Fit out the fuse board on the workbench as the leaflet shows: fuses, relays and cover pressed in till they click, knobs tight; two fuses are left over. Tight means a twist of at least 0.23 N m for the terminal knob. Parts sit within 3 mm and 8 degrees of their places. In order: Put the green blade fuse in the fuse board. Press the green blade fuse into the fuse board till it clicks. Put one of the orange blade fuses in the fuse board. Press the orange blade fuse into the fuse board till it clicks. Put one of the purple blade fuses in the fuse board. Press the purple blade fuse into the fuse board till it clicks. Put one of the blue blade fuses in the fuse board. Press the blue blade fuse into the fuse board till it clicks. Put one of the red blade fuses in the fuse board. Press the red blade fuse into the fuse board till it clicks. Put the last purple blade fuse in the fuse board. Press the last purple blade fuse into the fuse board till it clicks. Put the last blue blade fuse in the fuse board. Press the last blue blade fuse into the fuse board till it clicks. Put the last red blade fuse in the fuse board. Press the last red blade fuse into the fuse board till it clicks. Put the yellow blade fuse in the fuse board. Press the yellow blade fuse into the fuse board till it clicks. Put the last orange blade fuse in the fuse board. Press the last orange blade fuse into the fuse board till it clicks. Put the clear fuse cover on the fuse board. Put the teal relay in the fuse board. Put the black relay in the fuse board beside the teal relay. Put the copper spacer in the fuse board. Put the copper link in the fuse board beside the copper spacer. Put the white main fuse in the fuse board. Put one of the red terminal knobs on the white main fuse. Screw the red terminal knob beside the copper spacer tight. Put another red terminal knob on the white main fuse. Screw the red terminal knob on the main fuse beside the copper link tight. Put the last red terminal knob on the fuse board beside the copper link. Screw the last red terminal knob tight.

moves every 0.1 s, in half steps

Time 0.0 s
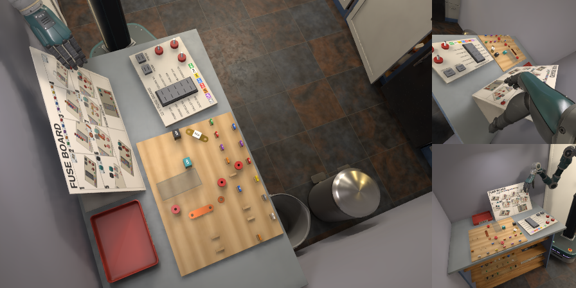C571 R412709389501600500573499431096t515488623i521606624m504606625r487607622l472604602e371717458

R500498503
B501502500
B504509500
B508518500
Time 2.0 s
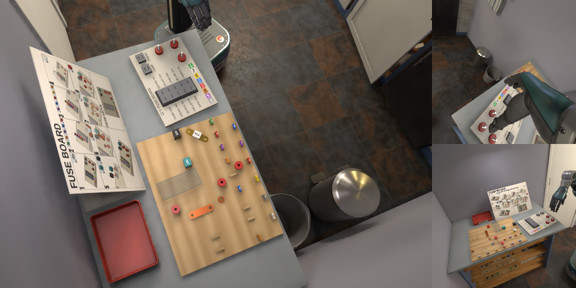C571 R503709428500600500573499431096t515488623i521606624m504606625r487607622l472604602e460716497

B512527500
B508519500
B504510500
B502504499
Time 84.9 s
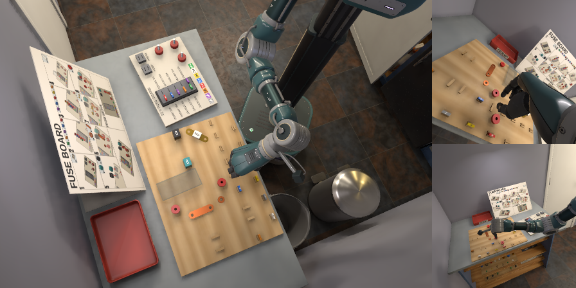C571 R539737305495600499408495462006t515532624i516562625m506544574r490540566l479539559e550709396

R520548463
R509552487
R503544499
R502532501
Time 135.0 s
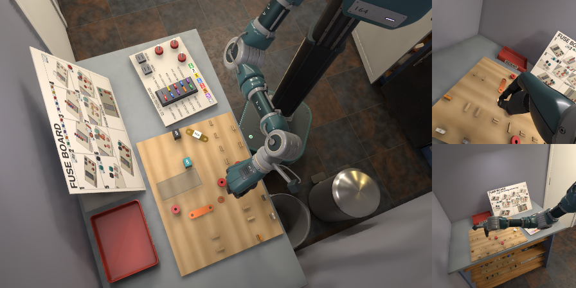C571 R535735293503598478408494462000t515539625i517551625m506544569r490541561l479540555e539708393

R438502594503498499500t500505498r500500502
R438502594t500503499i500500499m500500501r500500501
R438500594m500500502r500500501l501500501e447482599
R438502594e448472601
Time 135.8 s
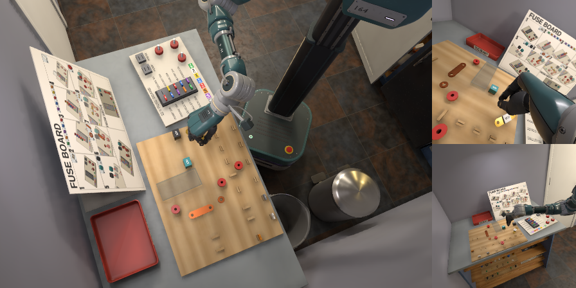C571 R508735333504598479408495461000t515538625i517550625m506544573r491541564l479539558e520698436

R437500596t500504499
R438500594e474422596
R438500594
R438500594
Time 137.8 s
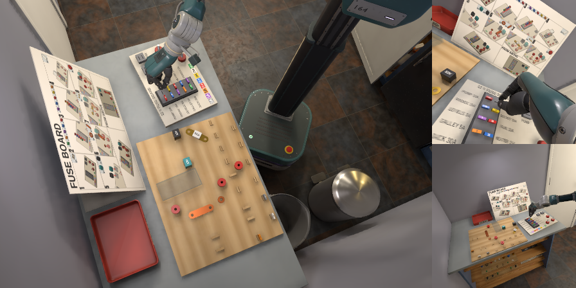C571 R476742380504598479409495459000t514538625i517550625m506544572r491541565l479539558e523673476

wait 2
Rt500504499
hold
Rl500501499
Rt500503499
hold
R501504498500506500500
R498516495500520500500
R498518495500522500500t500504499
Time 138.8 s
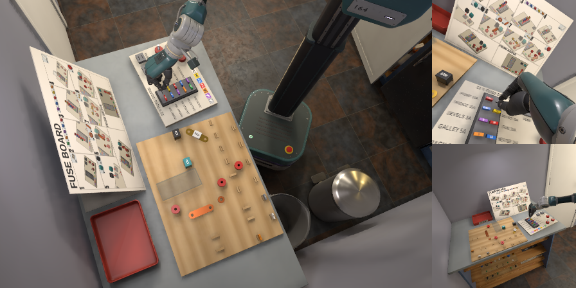C571 R475744380503598479406496468000t514538625i517550625m506544572r491541565l479540558e525677475

R502510497500512500500r500500499
R503502499
hold
hold
hold
Rt500503499
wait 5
Rm500500499
hold
hold
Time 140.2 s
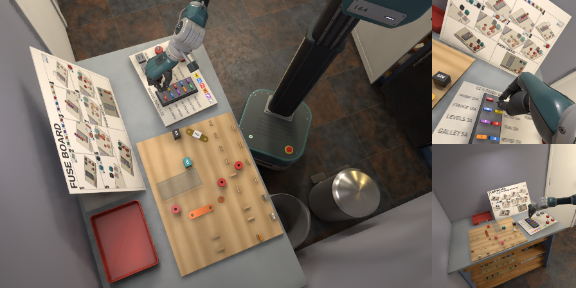C571 R475745380502598479405496470000t514538625i517550625m506544571r491541564l479540558e526680474

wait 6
R503502499
R502504501
R502506501
R502506501
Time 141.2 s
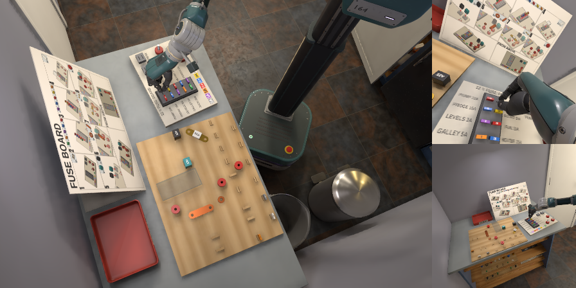C571 R475746380502598479405496470000t514538625i517550625m506544571r491541564l479540558e526680474

R503506499
R503504499
R503502499
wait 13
R503502499
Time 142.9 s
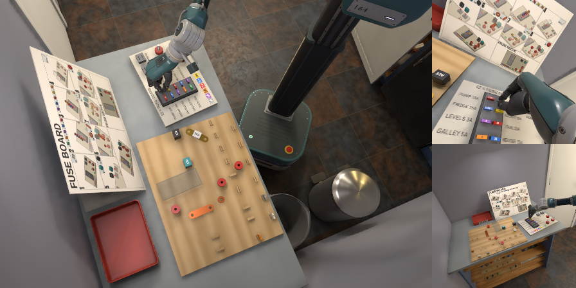C571 R475747380502598479405496470000t514538625i517550625m506544571r491541564l479540558e526681473

R503504499
R503508499
R503510499i500502500
R502510501t501505498i501500499
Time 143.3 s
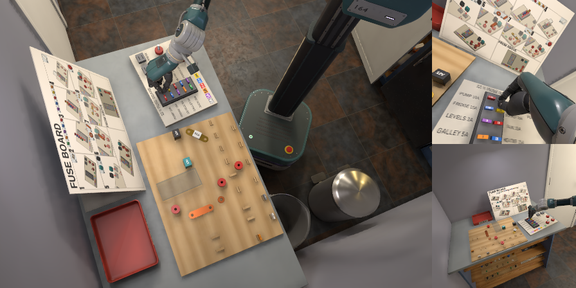C571 R475748380502598479405495470000t514538624i517550625m506544571r491541564l479540558e526681473

Rt502510496i502495497m500500499r499500499l500500499
R500504500t502516493i503489494m500500497r499500497l500500498
R500500500t502519492i503485492m500500497r500500497l501501498
R498498499t501515494i500489494m500500497r500500497l501501498
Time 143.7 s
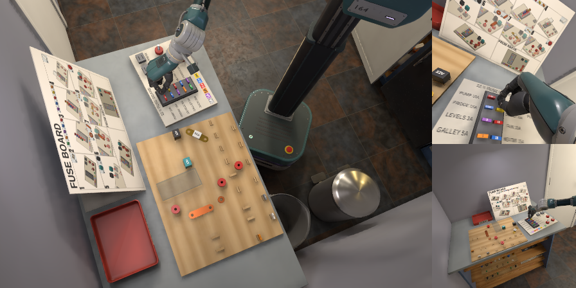C571 R475748380502598479405496470000t514542623i520549625m506544569r490541561l478540556e526681473

Rt501504498i499498498m500500497r500501497l501501498
Rt502500500i501501500m500500497l500500498
Rt501498500r500501498l500500498
R503498499i499500500r500501499l500500499
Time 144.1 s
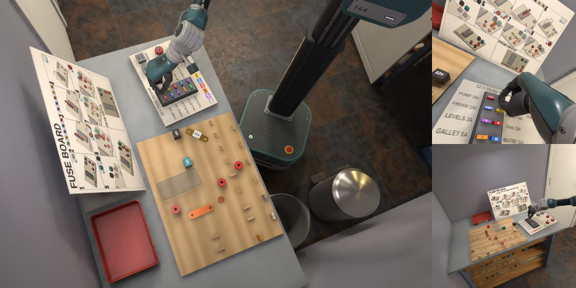C571 R475748380502598479405496470000t513541622i519552625m506544565r490541559l479541553e526681473

R503498499t501497500i500502501m500500502r500500502l501500501
R503496499t501491501i499509502m500500506r500499504l500500502
Rt501488501i498512501m500499508l501498505
R502496501i498510500m500500506
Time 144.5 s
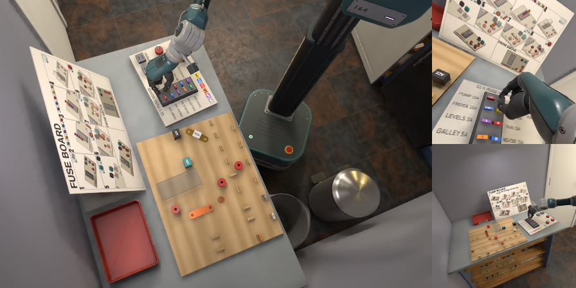C571 R475747380502598479405496470003t514533623i518560626m506543571r490541562l479540556e526681473

R502496501t500496501i498505499r500500502l500499504
R503494499t500498502i498501500r500500502l500500502
R504484500t500499502i499499500r500500502
R506476501t501500501r500500502
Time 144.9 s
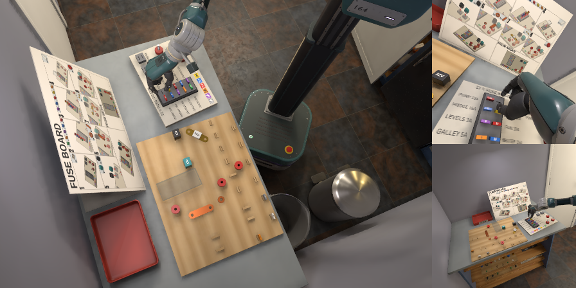C571 R475746380502598479405496470009t514530624i516564626m506544574r490541564l479539559e526680474

R519480504
R531490506
R525502505t500501500e509500509
R511508501
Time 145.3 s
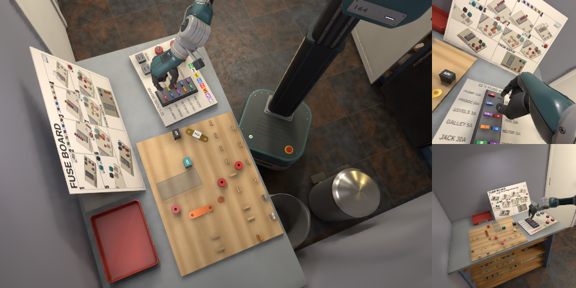C571 R479743381502598479405496470008t515530625i516564626m506544574r490541565l479539559e528680476

R503516499
R501520498
R503514499
R503504499
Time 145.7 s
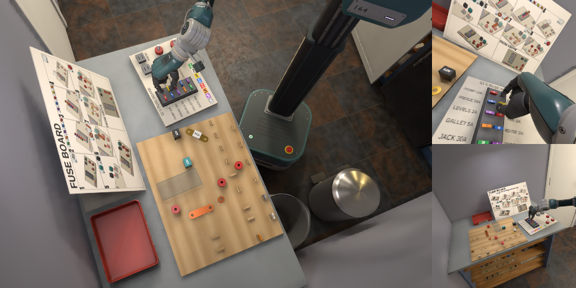C571 R479747381502598479405496470008t515530625i516564626m506544574r490541565l479539559e529681475

R501490498t500502500
R500478500t500502499
R502472501
R503474499
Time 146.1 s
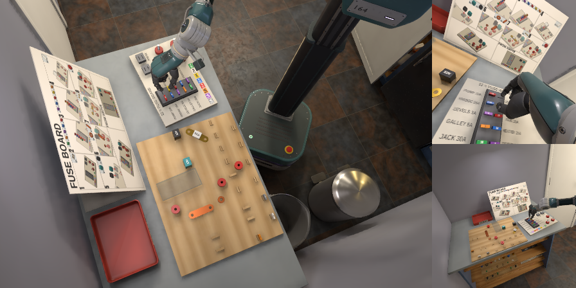C571 R479743381502598479405496470006t515532624i516564626m506544574r490541565l479539559e528680476

R503484499
hold
Rt500499501
hold
R503498499
R503486499
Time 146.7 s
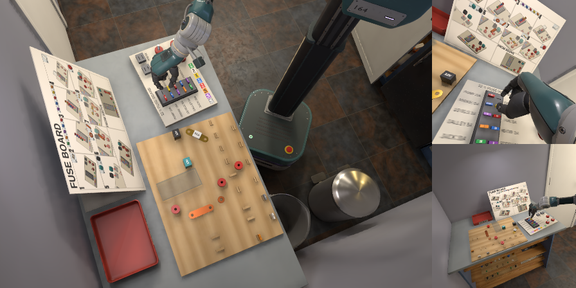C571 R479741381502598479405496470007t515531625i516564626m506544574r490541565l479539559e528679476

R505474496e490486501
R515470477e483492490
R530474455e477504476
R544482433e473520458
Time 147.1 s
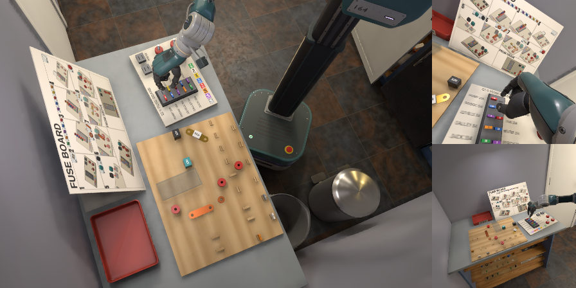C571 R482736376502598479405496470007t515531625i516564626m506544574r490541565l479539559e525678474

R555490418499498502500e470530442
R560496410
R561498408500498500500
R563498407500498500500
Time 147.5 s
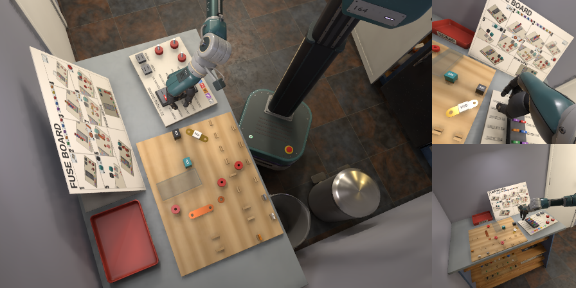C571 R494735358502598479405495469007t515531625i516564626m506544574r490541565l479539559e520687460

R563498407
R562498409500498500500
R562496409500496500500
R564496410e520544406
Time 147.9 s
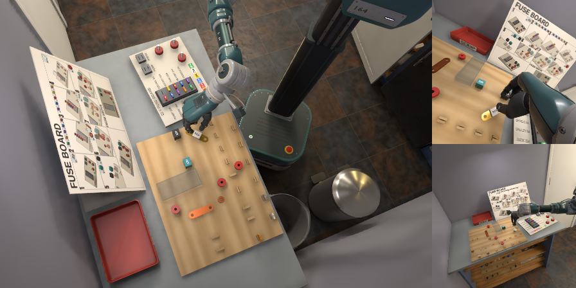C571 R507735339502598479405495468007t515531625i516564626m506544574r490541565l479539559e522699439

R564496410497498501500e525538406
R563496412497498501500
R563498412
R563498412500498500500
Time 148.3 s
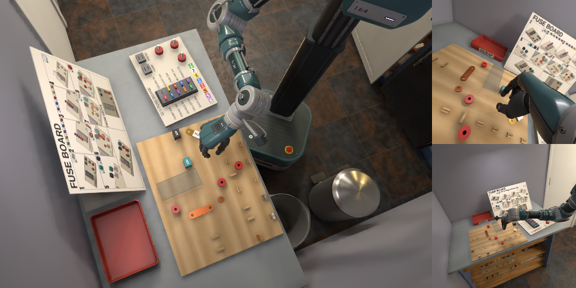C571 R520735320502598479406495467007t515531625i516564626m506544574r490541565l479539559e529707418

R563496412
R563496412
R563496412497498501500e539500410
R563496412
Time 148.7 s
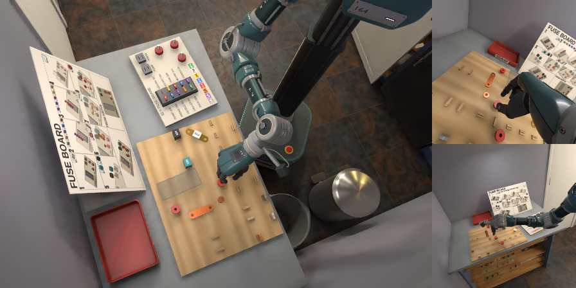C571 R533735300502598479406495466007t515531625i516564626m506544574r490541565l479539559e538709398

R560496412499498502500
R563498412
R563496412499498502500
R562498413
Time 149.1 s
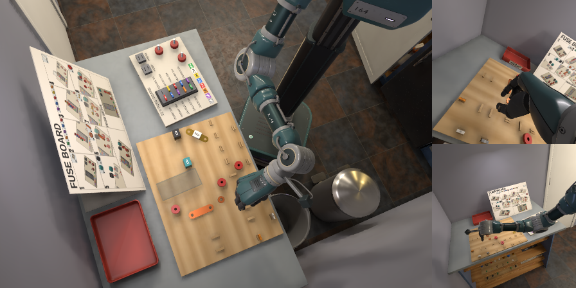C571 R545735281502598479407495465007t515531625i516564626m506544574r490541565l479539559e550706380

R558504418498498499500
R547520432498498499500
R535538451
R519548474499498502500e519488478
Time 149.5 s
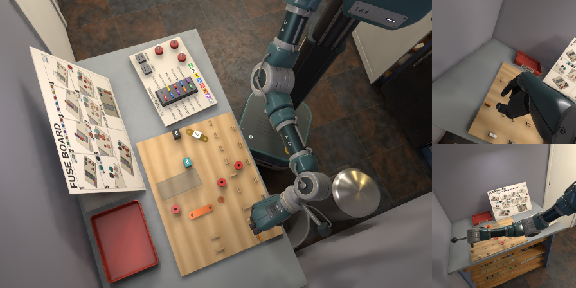C571 R555740266503598479407495464007t515531625i516564626m506544574r490541565l479539559e560701367

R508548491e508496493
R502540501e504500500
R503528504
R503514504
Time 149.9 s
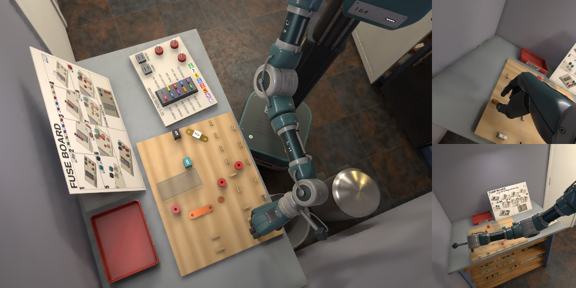C571 R556748265502598479407494463007t515531625i516564626m506544574r490541565l479539559e561700366

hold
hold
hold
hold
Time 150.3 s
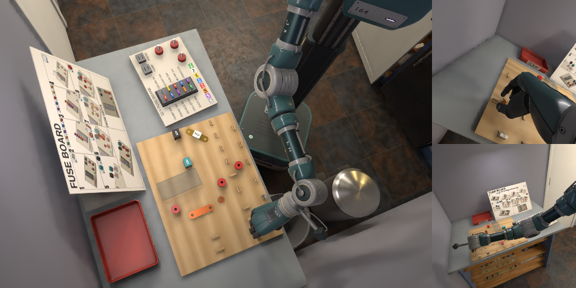C571 R556749265503598479407494463007t515531625i516564626m506544574r490541565l479539559e561701366

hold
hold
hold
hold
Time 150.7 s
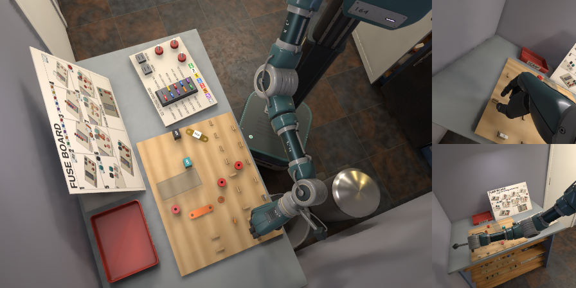C571 R556749265503598479407494463007t515531625i516564626m506544574r490541565l479539559e561701367

hold
hold
hold
R501488503
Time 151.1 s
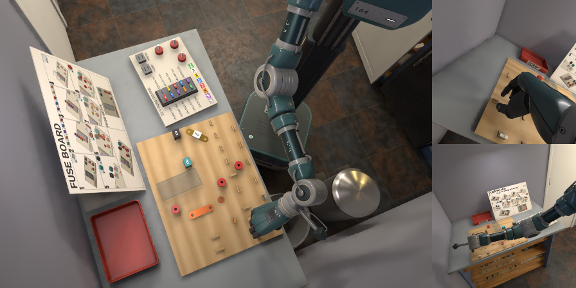C571 R556749265503598479407494463007t515531625i516564626m506544574r490541565l479539559e561701367

R497476505500502500500
R485474515503512502500
R471480523510524503500
R462486527514530503500
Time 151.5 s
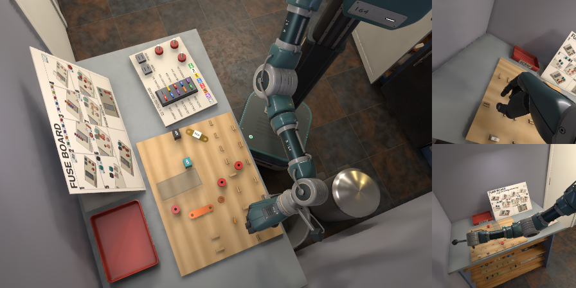C571 R551745268499599483404495474007t515531625i516564626m506544574r490541565l479539559e561700366

R458492529514532503500
R455498527514532503500
R457504528515532502500
R463510525515530502500
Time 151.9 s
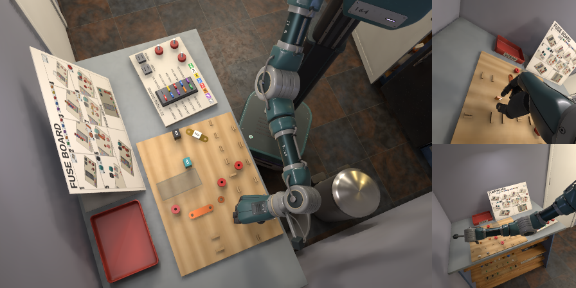C571 R541745275495600495400495496007t515531625i516564626m506544574r490541565l479539559e561697362

R470516520512526502500
R484518512508516502500
R494518506
R501510503
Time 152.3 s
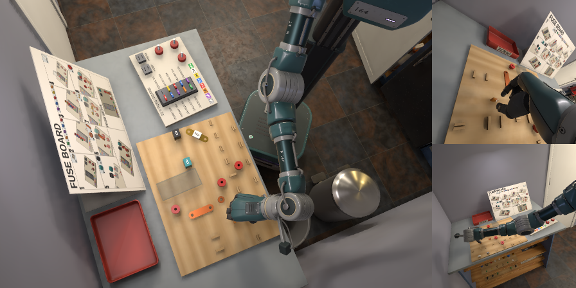C571 R538749277494600500400494506007t515531625i516564626m506544574r490541565l479539559e562693359

R503502502500500500500
hold
hold
hold
R500502496500486500500
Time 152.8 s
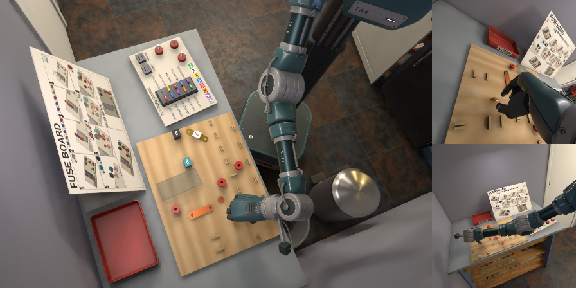C571 R538749277495600500400495505007t515531625i516564626m506544574r490541565l479539559e563693359

R497506489500474500500
R498512492500466500500
R499516497500466500500
R502520501500476500500
